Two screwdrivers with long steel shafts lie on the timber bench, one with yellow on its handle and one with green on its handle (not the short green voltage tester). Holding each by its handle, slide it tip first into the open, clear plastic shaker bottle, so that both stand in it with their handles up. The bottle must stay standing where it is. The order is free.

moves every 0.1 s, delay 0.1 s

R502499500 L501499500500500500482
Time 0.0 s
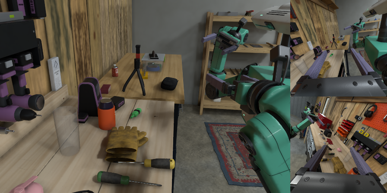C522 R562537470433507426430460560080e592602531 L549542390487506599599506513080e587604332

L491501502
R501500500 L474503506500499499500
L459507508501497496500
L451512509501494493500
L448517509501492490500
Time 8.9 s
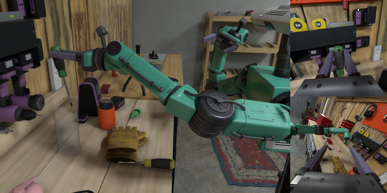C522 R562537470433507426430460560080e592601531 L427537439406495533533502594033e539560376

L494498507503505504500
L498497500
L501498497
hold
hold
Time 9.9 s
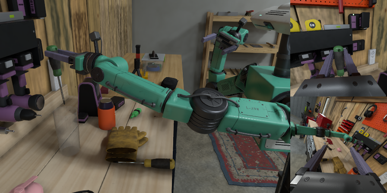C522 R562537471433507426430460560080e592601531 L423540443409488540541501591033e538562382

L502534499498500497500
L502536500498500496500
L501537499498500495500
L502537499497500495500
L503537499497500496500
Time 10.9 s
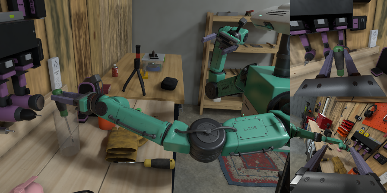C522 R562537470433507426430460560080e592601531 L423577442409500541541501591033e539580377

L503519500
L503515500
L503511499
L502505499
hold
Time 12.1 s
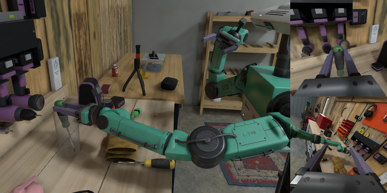C522 R562537470433507426430460560080e592601531 L423586442409500541541501591033e540586378

hold
hold
L502500499500500500518
hold
hold
hold
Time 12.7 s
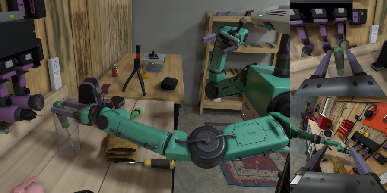C522 R562537470433507426430460560080e592601531 L423586442409500541541501591051e540586378

L503499499
hold
L507497498
L515493494
L523487489
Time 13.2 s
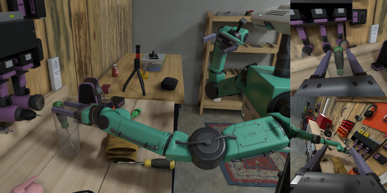C522 R562537470433507426430460560080e592601531 L424586442409500541541501591051e540587377

L527480487e510516477
L527475487500500501512e508508478
L523474490e506502483
L516480494e503499490
L507490498
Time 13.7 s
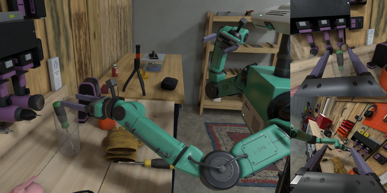C522 R562537470433507426430460559080e592601531 L437576436409500541541502591063e545595366

hold
L501499500
hold
hold
hold
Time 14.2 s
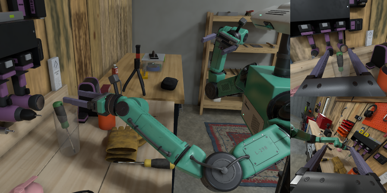C522 R562537470433507426430460560080e592601531 L438574436409500541541502591063e546595365

L514500497499503496500
L527502495498506492500
L532504494497508488500
L532506495496509486500
L532506496495510485500
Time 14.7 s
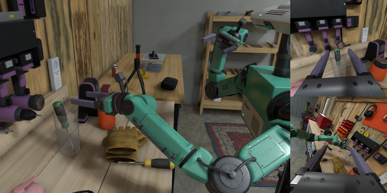C522 R562537470433507426430460560080e592601531 L447575434412510547547499588063e548593357

L533507496494510484500
L536508494493508483500
L539508492492506483500
L542509491491504484500
L545510490490503484500
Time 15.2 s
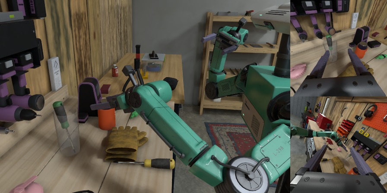C522 R562537470433507426430460560080e592602531 L465579431427539556558494581063e551587348

L548511489489500484500
L550512487489497484500
L552513487489493485500
L552513486489491486500
L551514486490489487500
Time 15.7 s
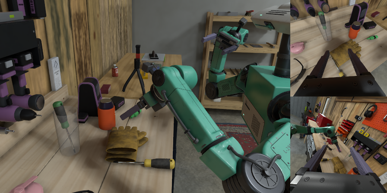C522 R562537470433507426430460560080e592602531 L490585425440567544554493584063e553581343

L549517486491487487500
L546521487493485489500
L542525489494485490500
L534529491495485491500e496500504
L524531493496486492500e497497502
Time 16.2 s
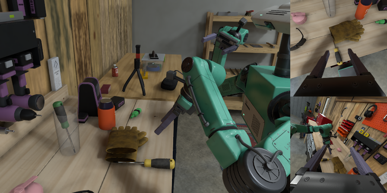C522 R562537470433507426430460560080e592602531 L514596419448583520531497595063e553578343

L514530495496488494500e496500504
L507526497497491496500
L503515498499495497500
hold
L502500499
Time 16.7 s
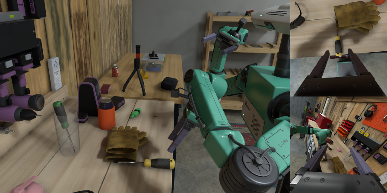C522 R562537470433507426430460560080e592601531 L521609417454588506512500599063e551579345

hold
L501501500
L500510499
L499521499
L499528499
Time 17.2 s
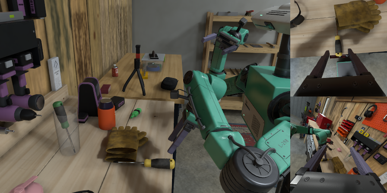C522 R562537470433507426430460560080e592601531 L521611417454589506512500599063e552580344

L499529499
L499526499
L499521500
L500517500
L500513499
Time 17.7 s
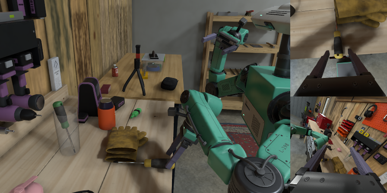C522 R562537470433507426430460560080e592601531 L520626417454589506512500599063e555585342

L501507499
hold
hold
L501499500500500500460
L501499500500500500460
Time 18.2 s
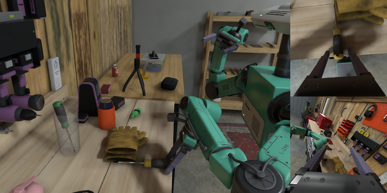C522 R562537470433507426430460560080e592601531 L520630417454589506512500599063e556586342

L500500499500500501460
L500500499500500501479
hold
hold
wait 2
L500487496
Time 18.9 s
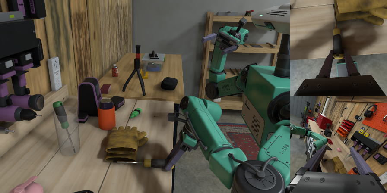C522 R562537470433507426430460560080e592601531 L519630417454588506512500599033e556586342

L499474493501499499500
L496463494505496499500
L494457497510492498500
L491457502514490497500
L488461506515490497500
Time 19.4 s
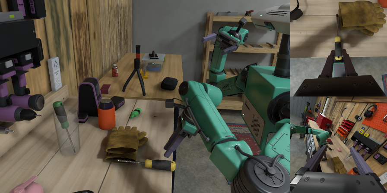C522 R562537470433507426430460560080e592601531 L517613415455589511504489599018e556581340

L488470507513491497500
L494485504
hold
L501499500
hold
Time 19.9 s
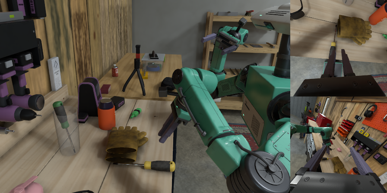C522 R562537470433507426430460560080e592601531 L513603417457588520494475597018e554579341

hold
L502501499500500500540
L507507496497503501540
L513513493494506502540
L513515493491508502539
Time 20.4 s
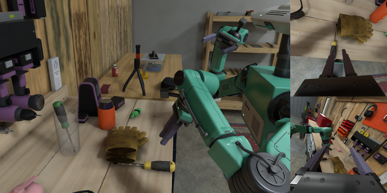C522 R562537470433507426430460560080e592601531 L515605416457588518497478598039e555579340

L511516494489510502500
L508517494488511503500
L507520495488511503500
L505525496492507502500
L503528498496503500500
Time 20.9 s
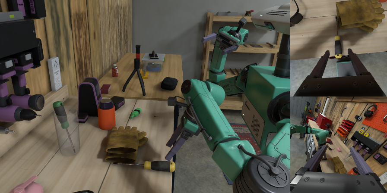C522 R562537470433507426430460560080e592601531 L519615413455589509516498599062e557580339

L502527498499501500500
L500523499
L500518500
L500514500
L501508500
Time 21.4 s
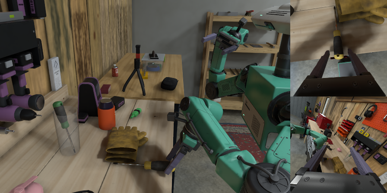C522 R562537470433507426430460560080e592601531 L519628413455589508517500599062e559584338

hold
hold
L501499499500500500460
L501499499500500500460
L501500499500500500460
hold
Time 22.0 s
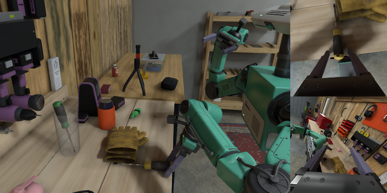C522 R562537470433507426430460560080e592601531 L519630413455589508517500599048e559585338

L501499500500500500485
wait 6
L500500500
L499500500
hold
hold
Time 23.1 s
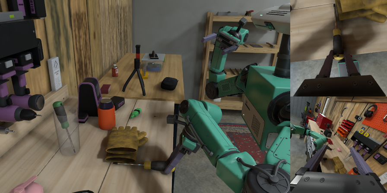C522 R562537470433507426430460560080e592601531 L519630413455589508517500599033e559585338

hold
L499487496
L497473493501499500500
L494461495505496499500
L491454498509492497500
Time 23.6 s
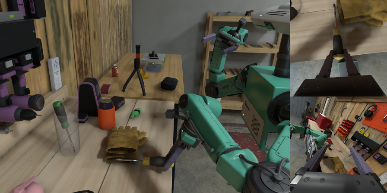C522 R562537470433507426430460560080e592602531 L518622411455589509516498599033e559583337

L486453504512490496500
L482457510514489496500
L480462515515488496500
L479465516515488496500
L479468516514488496500
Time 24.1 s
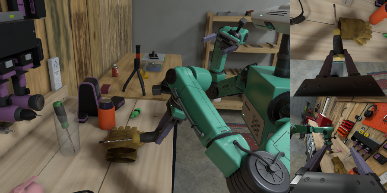C522 R562537470433507426430460560080e592601531 L509600416460589522495474596033e554579341

L479471516515488496500
L480472515515488496500
L480473513515488495500
L481474511515489495500
L481475510515489495500
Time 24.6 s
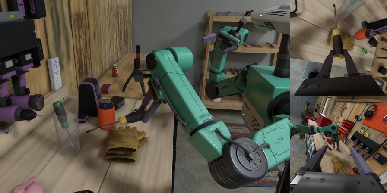C522 R562537470433507426430460560080e592601531 L497585424463585537471452583033e547576350

L482475509514488495500
L482475508514488495500
L483475507514489495500
L483476506515489495500
L483477505515488495500
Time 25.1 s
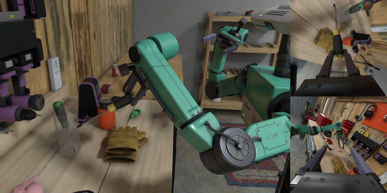C522 R562537470433507426430460560080e592601531 L487572429463578551449437559033e544573356

L484477504514488494500
L484477504514488494500
L484478504514489494500
L484479502515489494500
L484479501515488494500
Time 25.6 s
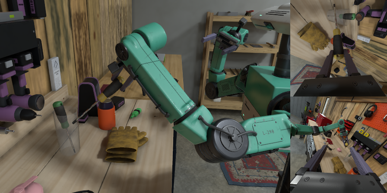C522 R562537470433507426430460560080e592601531 L477560432460568562431433529033e542570361

L484480501514488494500
L484480501514488494500
L484481500514488493500
L485481500514489493500
L484482500514489493500
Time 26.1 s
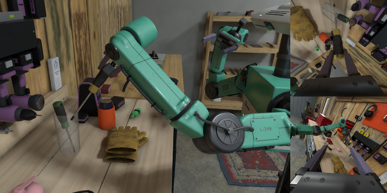C522 R562537470433507426430460560080e592601531 L468550432454556569420440495033e540567364

L484484499513488493500
L484484499513488493500
L483485499514488493500
L483486499514488493500
L483487499513487493500
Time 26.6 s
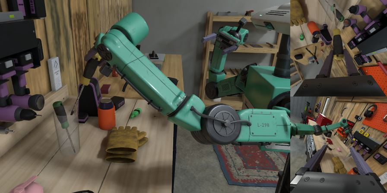C522 R562537470433507426430460560080e592601531 L458542432446545571417457465033e540564368

L482489499513487493500
L482491499513488493500
L482492499513488493500
L482493500513487493500
L484495500512488493500
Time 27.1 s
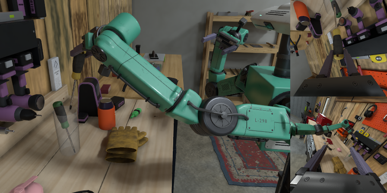C522 R562537470433507426430460560080e592601531 L447538432436537567424481438033e539561372

L486497501510490494500
L488499500508491495500
L491499500507492496500
L495499499505495498500
hold
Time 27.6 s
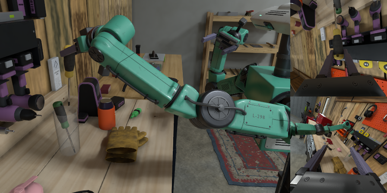C522 R562537470433507426430460560080e592601531 L440537433429533562435499424033e539558376

L502499499
hold
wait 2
L503499499
hold
hold
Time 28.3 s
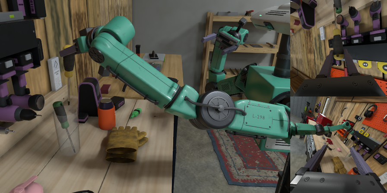C522 R562537470433507426430460560080e592601531 L440537433428533562435500424033e539559376

hold
L500509500499500499500
L498519503498500498500
L494527506497500497500
L492531508496500495500
L492533511495500493500
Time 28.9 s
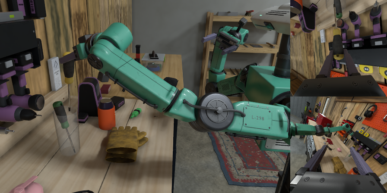C522 R562537470433507426430460560080e592601531 L438544434429536561435500424033e538560377

L493533512495500493500
L495533510496500494500
L497534506498500495500
L500535502500500497500
L502534499502500498500
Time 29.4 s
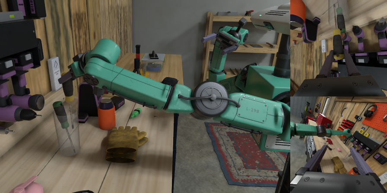C522 R562537471433507426430460560080e592601531 L433563440435549558435502424033e539557387

L503531496503501499500
L503527496503501499500
L503522498
L503518499
L503514499
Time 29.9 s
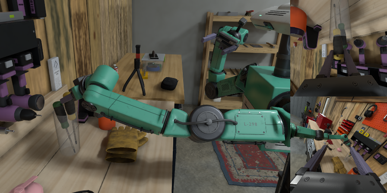C522 R562537470433507426430460560080e592601531 L433579439436548560434506425033e538571381

L502510499
L502505498501500500500
hold
hold
hold
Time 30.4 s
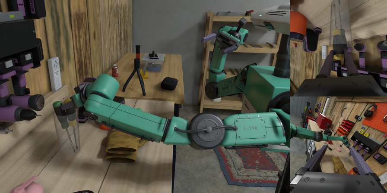C522 R562537470433507426430460560080e592601531 L434584439436548560434507425033e538575380

L502500500500500500518
hold
hold
hold
hold
L502498499
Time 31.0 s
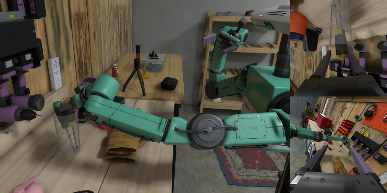C522 R562537470433507426430460560080e592601531 L434584439436548560434507425051e538575380

L503496497
L509490492
L516483486
L523476479
L527471475500500500512
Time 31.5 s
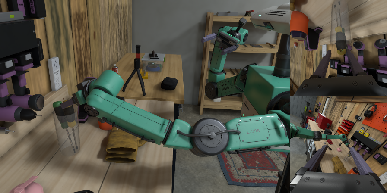C522 R562537471433507426430460560080e592601531 L438579436436548560434507425051e538577375

L529469473
L529469474e506499477
L527473477
L522477481
L514486488
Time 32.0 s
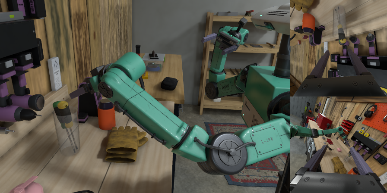C522 R562537470433507426430460560080e592601531 L452564422435547560435506425063e542578360

hold
hold
hold
hold
hold
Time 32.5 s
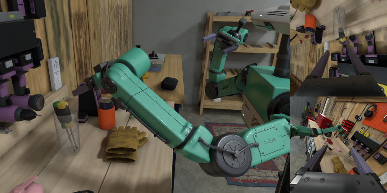C522 R562537470433507426430460560080e592601531 L453562421436548560434507425063e543577358

hold
hold
hold
L501499500
hold
hold
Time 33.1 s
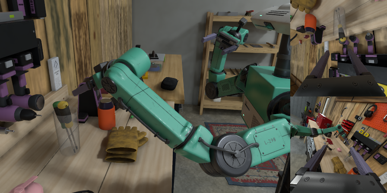C522 R562537470433507426430460560080e592601531 L454562421436548560434507425063e543577358

hold
hold
hold
hold
hold
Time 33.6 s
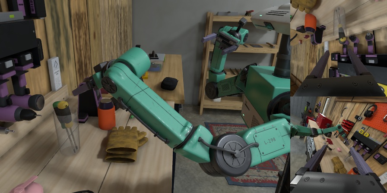C522 R562537470433507426430460560080e592601531 L454562421436548560434507425063e543577358

done
